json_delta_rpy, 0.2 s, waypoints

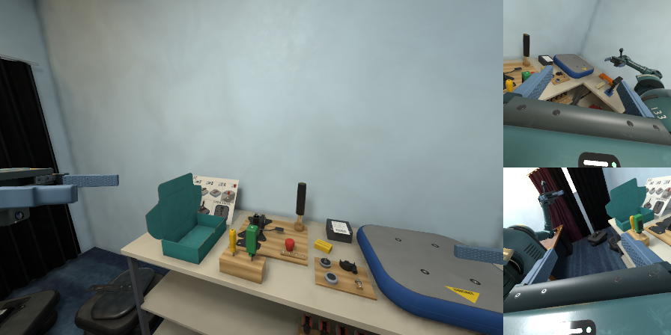R 279 -360 422, 43 90 -7, 88 -44 -19, 110. L 375 207 531, 25 -97 -7, -95 -25 15, 110. Base. Head -5 13. Camera 121 -8 613, 97 -8 -23, -9 -100 0

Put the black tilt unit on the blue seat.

{"right": {"position": {"x": 1.1, "y": -0.1, "z": -0.5}, "rotation": {"roll": 0.0, "pitch": 0.1, "yaw": 0.0}}, "left": {"position": {"x": 1.4, "y": -0.1, "z": -0.3}, "rotation": {"roll": 0.0, "pitch": 0.1, "yaw": -0.1}}, "base": {"forward": 54.3, "left": -10.4, "turn_left": 4.0}}
